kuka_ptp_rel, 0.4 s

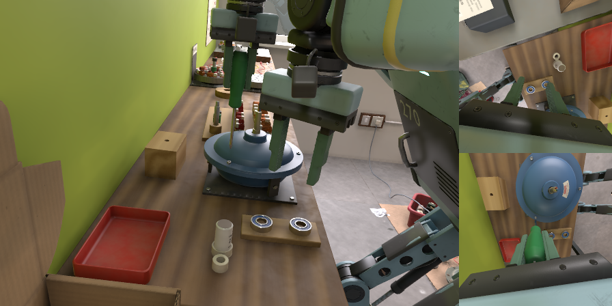R joints 157 -2 -117 77 -46 77 145, 491 51 241, 0 1 -100, -99 -16 0, 27. L joints 151 61 -109 127 -74 88 123, 401 268 183, 1 0 -100, 87 -50 1, 45. Torso joints 373. Base. Camera 484 689 387, 1 -91 -42, -99 -5 9

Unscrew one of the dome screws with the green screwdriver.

R: PTP_REL {A1 -1.78, A2 -0.19, A3 -1.60, A4 2.29, A5 -1.47, A6 -3.58, A7 2.26}
R: GRIP(0.0)
L: PTP_REL {A1 0.03, A2 0.04, A3 0.01, A4 0.05, A5 0.01, A6 0.01, A7 0.02}
